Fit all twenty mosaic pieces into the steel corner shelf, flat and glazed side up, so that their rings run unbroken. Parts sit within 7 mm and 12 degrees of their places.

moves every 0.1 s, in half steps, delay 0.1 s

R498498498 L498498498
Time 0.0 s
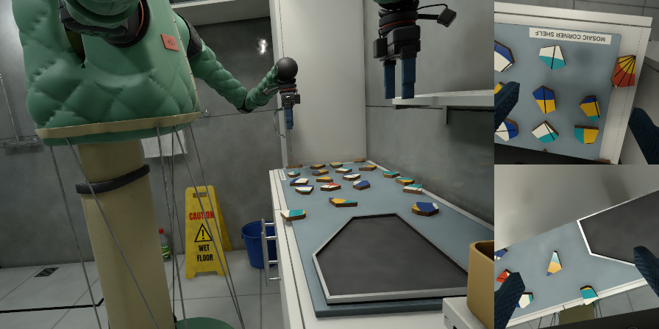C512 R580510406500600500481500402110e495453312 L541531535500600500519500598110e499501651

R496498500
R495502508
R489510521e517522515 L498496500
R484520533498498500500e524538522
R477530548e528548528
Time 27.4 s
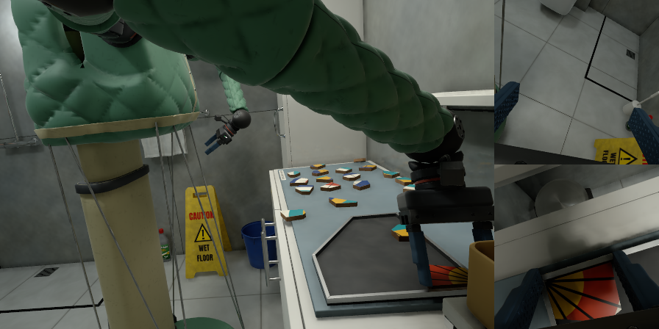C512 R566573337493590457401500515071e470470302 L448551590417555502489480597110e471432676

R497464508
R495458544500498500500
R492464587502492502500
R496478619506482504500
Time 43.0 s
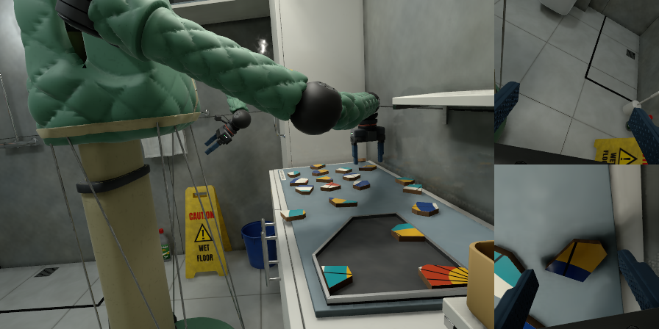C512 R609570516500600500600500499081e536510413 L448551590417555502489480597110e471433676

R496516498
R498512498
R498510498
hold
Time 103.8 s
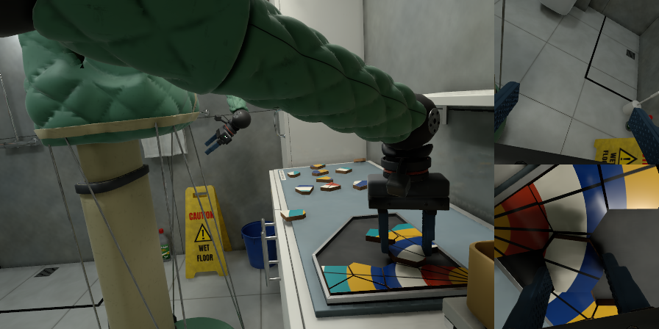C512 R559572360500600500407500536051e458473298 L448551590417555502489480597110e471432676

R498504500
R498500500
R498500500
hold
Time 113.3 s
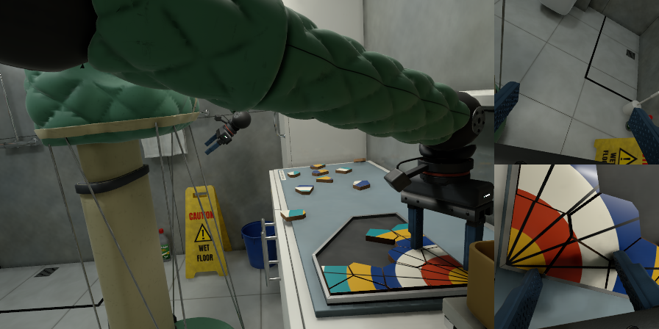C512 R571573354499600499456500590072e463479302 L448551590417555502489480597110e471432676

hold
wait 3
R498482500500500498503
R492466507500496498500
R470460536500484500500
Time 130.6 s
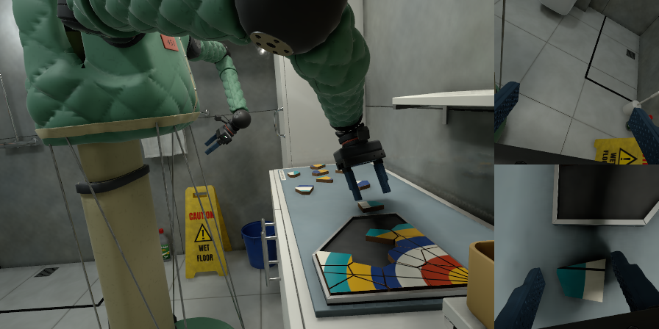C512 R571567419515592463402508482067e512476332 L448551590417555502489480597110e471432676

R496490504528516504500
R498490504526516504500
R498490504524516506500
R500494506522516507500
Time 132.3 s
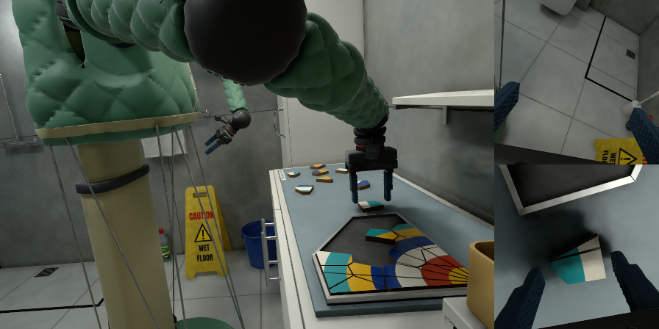C512 R572572422500600500401500510067e499484324 L448551590417555502489480597110e471432676

R498510498
R498506498
R498502500
hold
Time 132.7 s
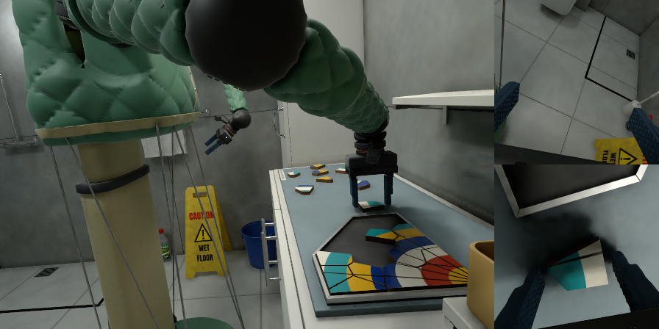C512 R572575422500600500401500510067e499485324 L448551590417555502489480597110e471432676

hold
hold
R498498498500498500477
hold
hold
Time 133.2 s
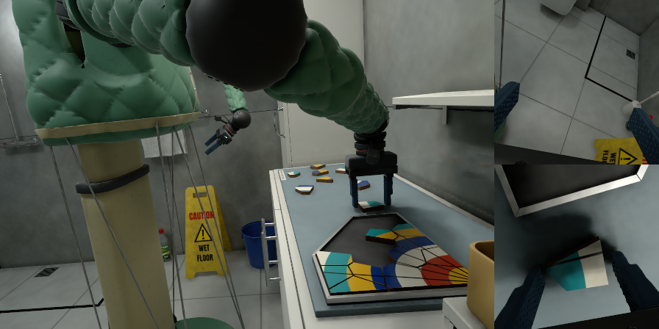C512 R572575422500600500400500509067e499485324 L448551590417555502489480597110e471432676

hold
hold
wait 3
R498482498
R496464494500502500500
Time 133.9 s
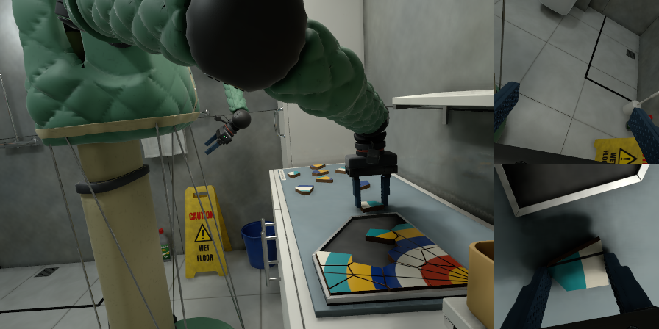C512 R572575422500600500400500509054e499485324 L448551590417555502489480597110e471432676

R480446475500510500500
R463438450502518500500e461464457
R442452420502528500500
R427476401500534500500
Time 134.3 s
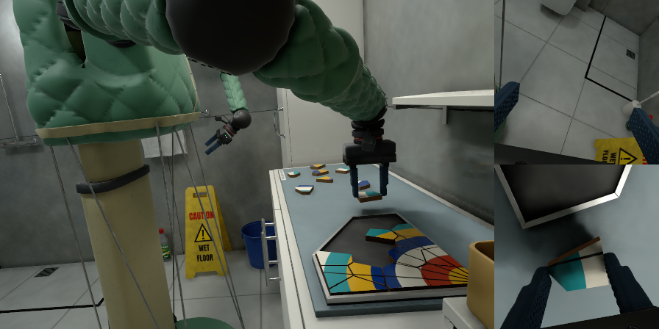C512 R568565417501600500401501516054e494480318 L449551590416555502489480597110e471432676

R418492387500538500500
R416498387500538502500
R419500391500538502500e390468445
R421500391500536500500
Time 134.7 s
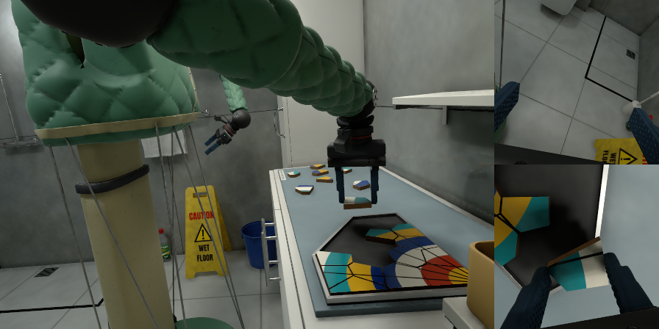C512 R552562395501600500409500541054e471475304 L448551590417555502489480597110e471432676

R427508399500532500500
R436518412500524500500
R460528445500514500500
R484532477500506500500
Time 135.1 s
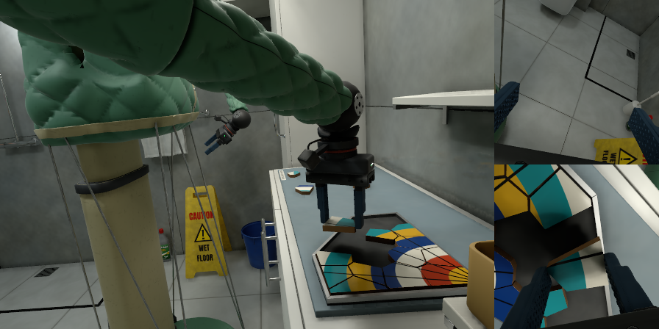C512 R537564374501600500421500561054e447468295 L448551590417555502489480597110e471432676

R496522494
hold
hold
hold
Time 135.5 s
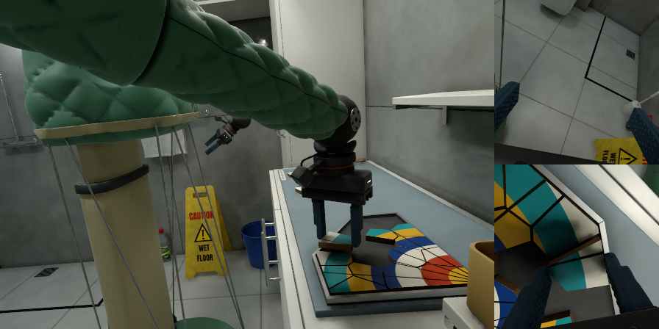C512 R535569371500600500423500564054e445468294 L449551590417555502489480597110e471433676

hold
hold
R498498500
R500498502
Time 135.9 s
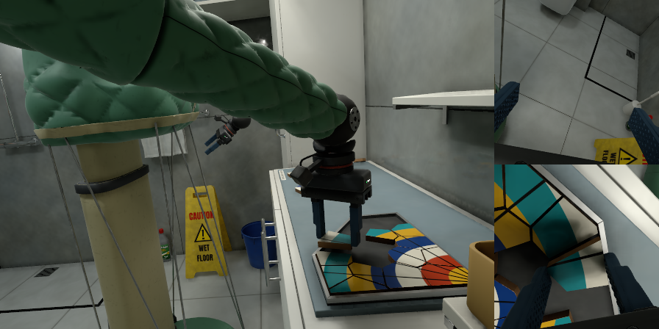C512 R534569371501600500423500564054e445468294 L448551590417555502489480597110e471432676

hold
hold
hold
R498504500
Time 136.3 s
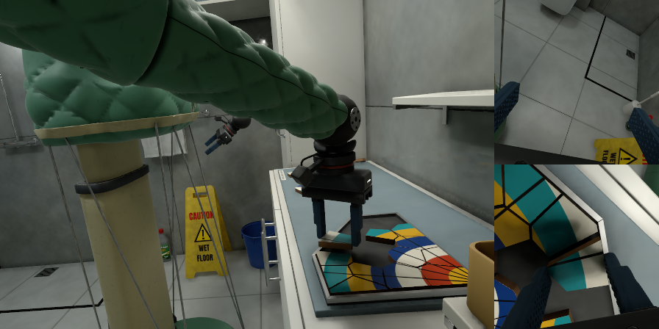C512 R535569371500600500423500563054e445469294 L448551590417555502489480597110e471432676

R498512498498502502500
R498514498
R498514500500500500500
R498510500
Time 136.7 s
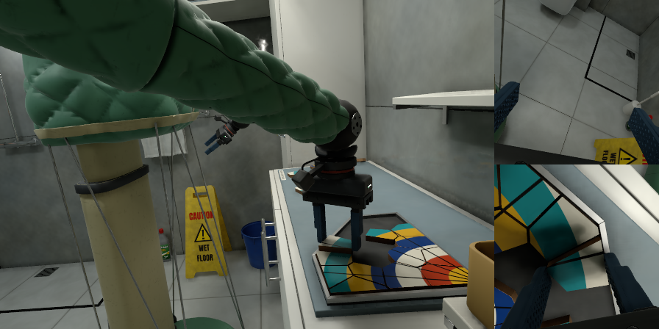C512 R535572371499600500423500564054e446470295 L448551590417555502489480597110e471432676

R496506500
R496502500
hold
hold
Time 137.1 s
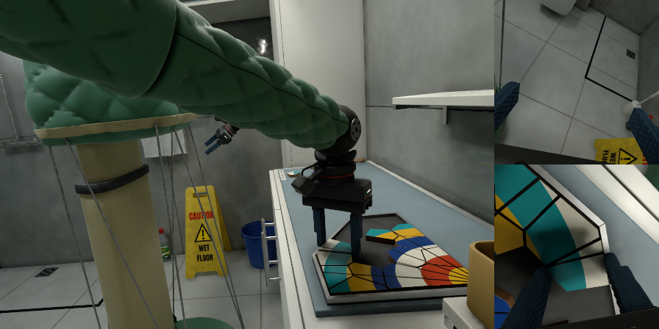C512 R535573371500600500423500564054e446471295 L448551590417555502489480597110e471432676

hold
R500498498500500500510
R500498498500500500505
R498498500
hold
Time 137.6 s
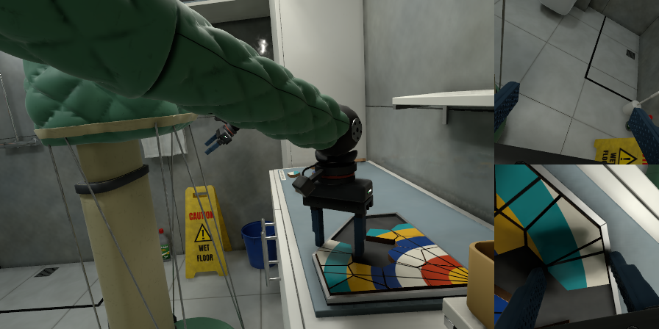C512 R535573371500600500423500564062e446471295 L448551590417555502489480597110e471432676

hold
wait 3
R498482498
R498466506500496500500e508484497
R507458542500486500500
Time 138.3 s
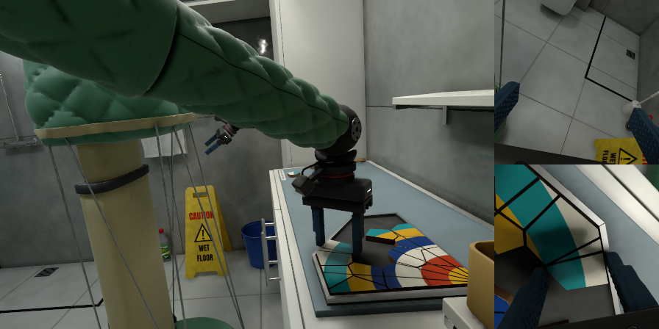C512 R535572371500600500423500564059e446470295 L448551590417555502489480597110e471432676

R517462581500476500500
R523476611500466500500
R526488625500458500500
R525496631500452500500e614536551
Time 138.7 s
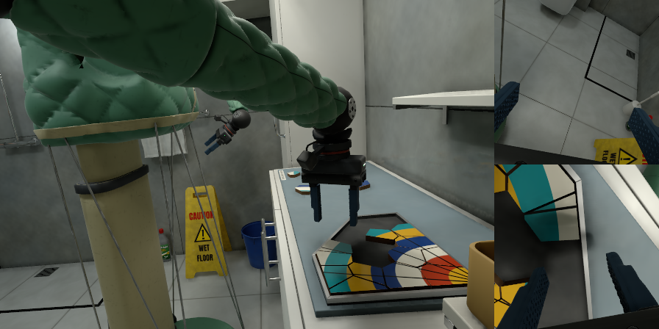C512 R538565386500600500413500550059e457472298 L448551590417555502489480597110e471433676

R525498635502446500500e620534560
R525498631502446500500e617532566
R525496633500442500500e617532574
R525496633500440498500e618526584
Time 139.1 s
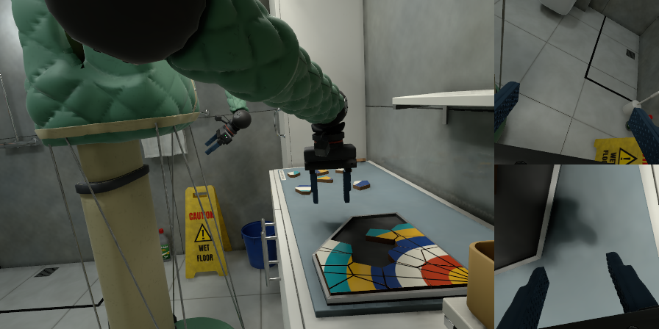C512 R544565414499600500401499515059e481479310 L449551590416555502489480597110e471432676

R525498631502442500500e614520591
R527498630502442500500e611516595
R525498633502440500500
R525498629500444498500
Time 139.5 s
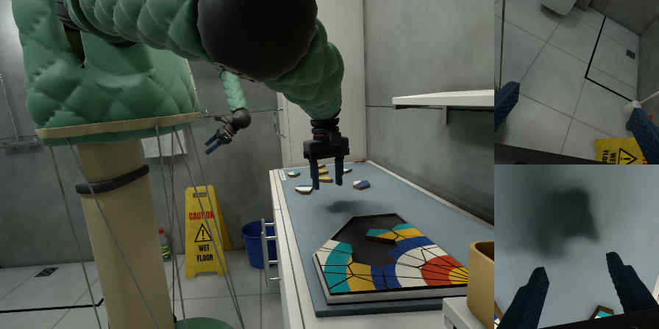C512 R550565443499600500405499470059e505484328 L448551590417555502489480597110e471432676

R527494630500446498500
R525496631502448500500
R525498631502452500500
R522502623500460498500
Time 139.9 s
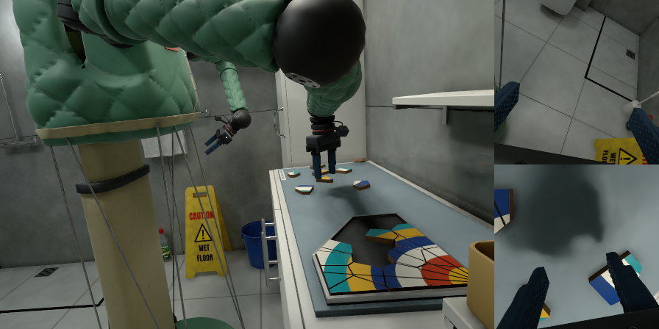C512 R556565471500600500424500435059e525486352 L448551590417555502489480597110e471432676

R521506607500468498500
R513518571502480500500
R504524534502490500500
R499516508
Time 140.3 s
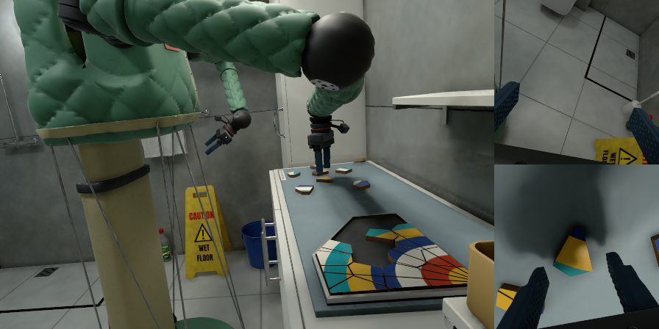C512 R561568494500600500442499418059e536487373 L449551591417555502489480597110e471433676

hold
hold
hold
R498508498500502500500
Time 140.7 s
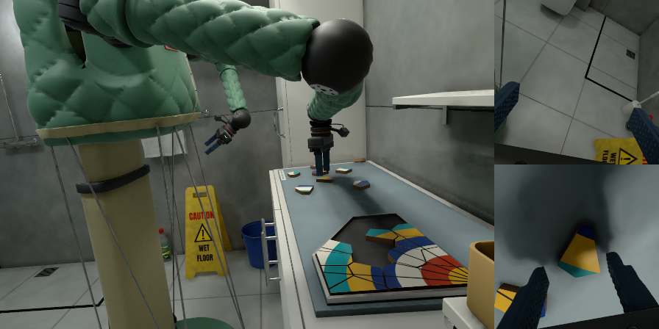C512 R561570495500600500444500417059e536489374 L448551590417555502489480597110e471433676

R498516498
R498518498500502498500
R498514498
R496510496
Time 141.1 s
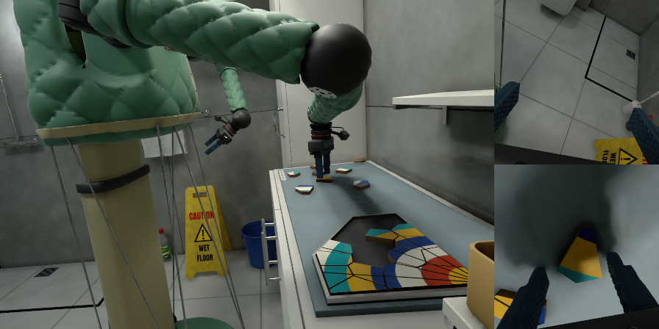C512 R561573496500600500443500418059e536490375 L448551590417555502489480597110e471433676

R496504498
R498500498
hold
R498498498
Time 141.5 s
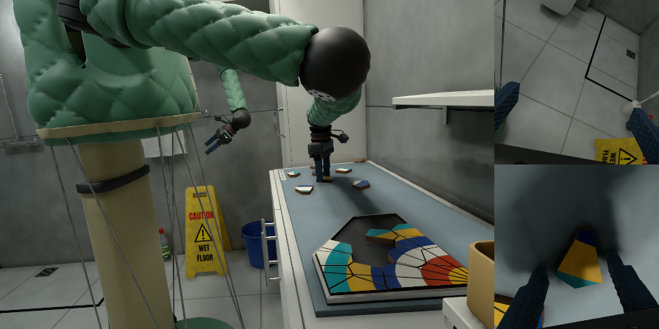C512 R561575495500600500442500418059e535491375 L448551590417555502489480597110e471433676

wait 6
R498496498500500500475
hold
hold
hold
